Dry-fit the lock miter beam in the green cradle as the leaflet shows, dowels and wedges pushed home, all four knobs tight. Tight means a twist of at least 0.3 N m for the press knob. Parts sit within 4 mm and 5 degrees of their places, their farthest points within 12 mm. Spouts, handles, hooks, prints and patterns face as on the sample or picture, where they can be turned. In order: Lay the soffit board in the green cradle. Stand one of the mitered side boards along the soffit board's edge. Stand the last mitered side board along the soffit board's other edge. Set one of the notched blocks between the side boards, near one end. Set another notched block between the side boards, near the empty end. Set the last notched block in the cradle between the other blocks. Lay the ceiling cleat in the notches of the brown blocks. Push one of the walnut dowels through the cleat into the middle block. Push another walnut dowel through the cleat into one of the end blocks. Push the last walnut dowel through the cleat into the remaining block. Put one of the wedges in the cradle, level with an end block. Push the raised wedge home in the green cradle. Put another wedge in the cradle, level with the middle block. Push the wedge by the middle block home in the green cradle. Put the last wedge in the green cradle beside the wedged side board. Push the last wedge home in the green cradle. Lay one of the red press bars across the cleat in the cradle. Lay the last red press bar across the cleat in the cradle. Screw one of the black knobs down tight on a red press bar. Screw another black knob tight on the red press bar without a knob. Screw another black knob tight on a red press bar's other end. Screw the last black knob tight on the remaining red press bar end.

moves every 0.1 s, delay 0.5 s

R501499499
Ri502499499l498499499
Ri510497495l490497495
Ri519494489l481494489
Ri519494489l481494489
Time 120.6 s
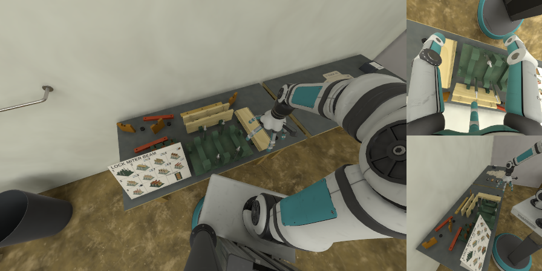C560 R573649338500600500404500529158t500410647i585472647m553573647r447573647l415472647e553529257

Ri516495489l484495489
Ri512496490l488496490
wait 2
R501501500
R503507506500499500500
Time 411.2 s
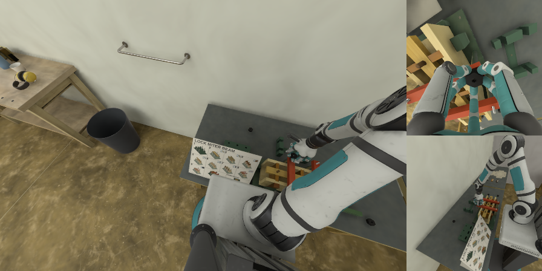C560 R627687323499600499595500469029t500478646i522494646m514518646r486518646l479493646e584542280

R500498499499553499500t500499500i500500501m500500501r500499500l500500501
R500498499499553499500i501500500m501500500r500500499l499500500
R500499499500552500500t500500499m500500499r500500499
R500499499500536500500t500500499i500500499m500500499r500500499l500500499
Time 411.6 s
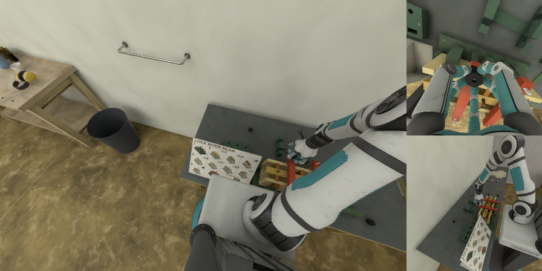C560 R627687323499600499544500410029t500478646i522493646m514518646r487518646l479494646e584542280

R500499499500516500500t500498499i502499499m501502499r499502499l498499499
Rt500494499i506498499m503505499r497505499l494498499
Rt500494500m503506500r496506500l493497500
Rt500496500i504499500m502504500r497504501l496498500
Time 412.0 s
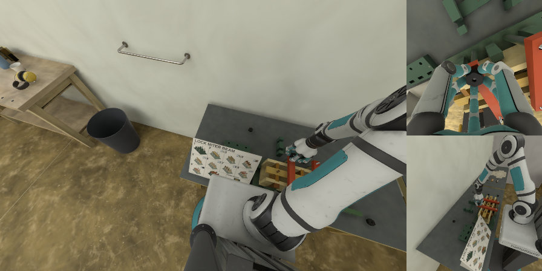C560 R627686323499600499468499405034t500475647i524493647m516520647r485520647l477493647e584542280

R500499499500498500500r499501501l498499501
R499499499500482500500
R499500499500461500500
R500500499501449500500
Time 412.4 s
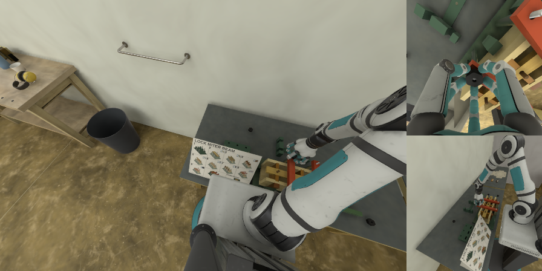C560 R627686323499600499447499415040t500471646i527492646m517522646r484522645l474492646e584542280

R500499499501447501500
R500499498501447501500
R500499498501446500500
R500499499501446500500
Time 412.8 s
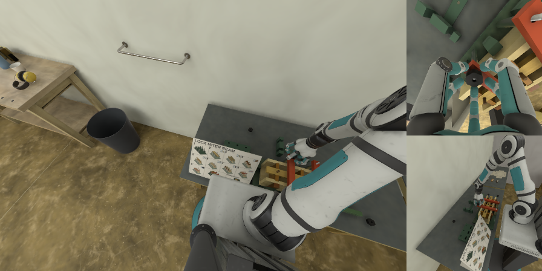C560 R627686323499600499472499404046t500469646i530491646m519525646r482525646l470490647e584542280

R499499499500447500500
R499500499500447500500
R500499499500446501500
R500499499501446501500
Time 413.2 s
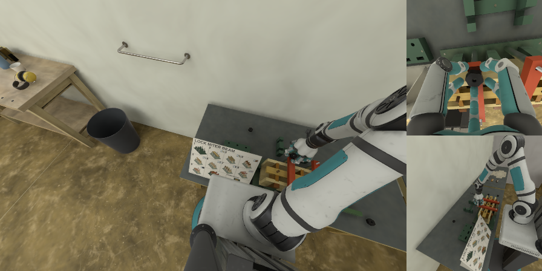C560 R627686323499600499539500408046t500469646i530491646m519525646r482525646l470490647e584542280

R500499499501447501500
R500499498501447500500
R500499499501446500500
R499499499500446500500
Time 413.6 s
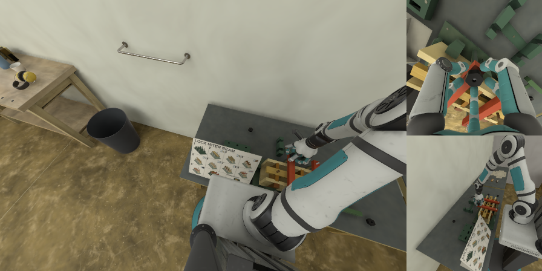C560 R627686323499600499596501473046t500469646i530491646m519525646r482525646l470490647e584542280

R499500499500447500500
R500500499501447501500
R500499499501447501500
R500499499500446500500
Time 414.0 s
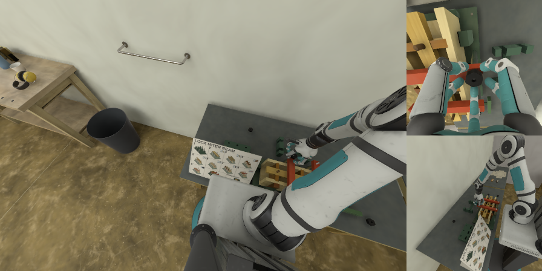C560 R627686323499600499592501540046t500469646i530491646m519525646r482525646l470490647e584542280

R499499499500446500500
R500499499501446500500
R500499499501447500500
R500499498501447500500
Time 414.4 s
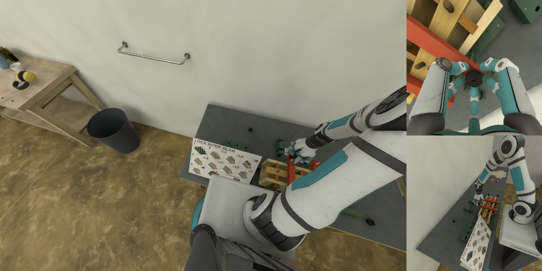C560 R627686323499600500536501593046t500469646i530491646m519525646r482525646l470490647e584542280

R499499499500446501500
R500499499500446501500
R500499499501447500500
R500499499501447500500
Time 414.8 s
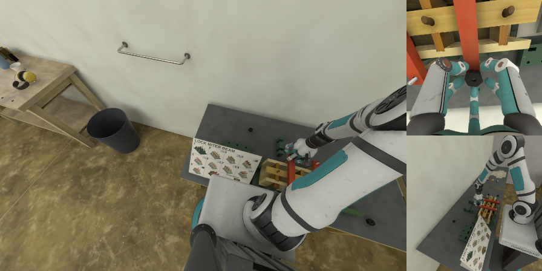C560 R627686323499600499450500587046t500469646i530491646m519525646r482525646l470490647e584542280

R499499499501446500500t500503500i497500500m498498500r502497500l504501500
R499500499501446500500t500506500i494501500m496495500r504495500l507502500
R500499498500457500500t500509500i491503500m494492500r506492500l510503500
R500499498500477500500t500510500i490503500m494492500r503496500l505502500
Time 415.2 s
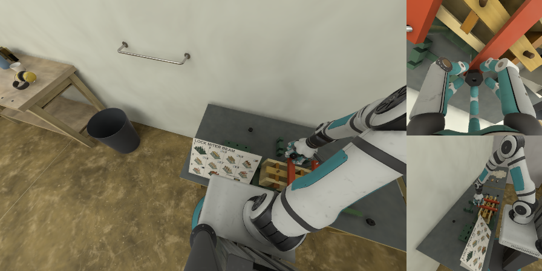C560 R627686323499600499406499535046t500469646i530491646m519525646r482525646l470490647e584542280

Rt500499500i496502500m497496500r503496500l506502500
Rt500504498i494502497m496494497r505494496l508503496
Rt500516491i479507487m486481486r515480486l524508486
R500500499500510500500t500527483i466511474m479471473r523470473l536512472
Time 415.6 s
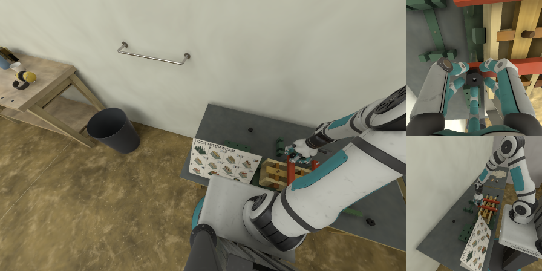C560 R627686323499600499409499459039t500473646i526491646m517523647r484522647l474492647e584542280

R500500499500531500500t500530480i462512469m476468468r525467468l540514467
R500499499500547500500m476468469l539513468
R500499499500553500500r524468470
R500499499499554500500
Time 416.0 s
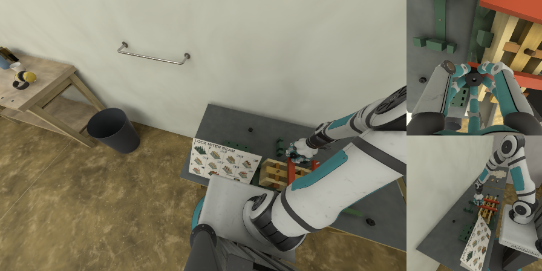C560 R627686323499600499414499448033t500475647i523493647m514519647r486519647l477492648e584542280

R499498499499554500500t500528482l538513469
R499498499499553499500
R499499499499553499500
R499498499500554500500
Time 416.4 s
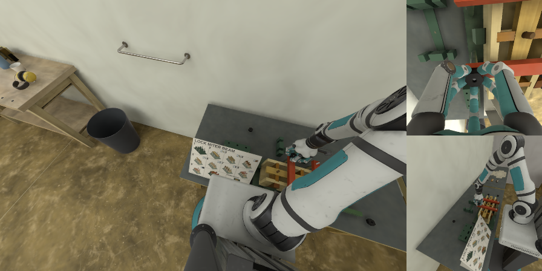C560 R627687323499600500400499495029t500477645i522494646m514518646r486518646l479493646e584542280

R499498499500554500500
R499498499499554500500
R499498499499553500500i462510470r525469470
R499498499499553500500
